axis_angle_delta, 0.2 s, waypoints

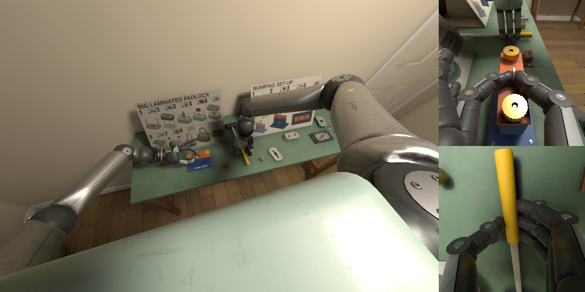R 467 -261 877, -7 -7 -99, 2 100 -7, 12, tips 0 -16 145, 23 14 146, 0 14 146, -23 14 146. L 484 -5 952, -9 -95 -30, -99 11 -4, 0, tips 0 9 143, 23 -78 145, 0 -4 144, -23 -78 145. Base. Head -16 58. Camera 122 -20 1600, 50 -15 -85, -28 -96 0

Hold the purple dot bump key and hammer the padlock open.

right position: 0.0 0.0 -0.1; rotation: 0.72 -0.57 -0.41 0.6; gripper: 0.0; thumb: 0.0 2.1 -1.0; index: 0.0 -1.0 -0.3; middle: 0.0 -1.2 -0.5; ring: 0.0 -1.3 -0.5
left position: 0.0 0.0 -0.1; rotation: 0.77 -0.41 0.49 0.1; thumb: 0.0 -1.6 -0.8; index: 0.0 0.0 0.0; middle: 0.0 2.8 -1.8; ring: 0.0 0.0 0.0
base: 0.0 0.0 0.0
head: 0.1 -0.1
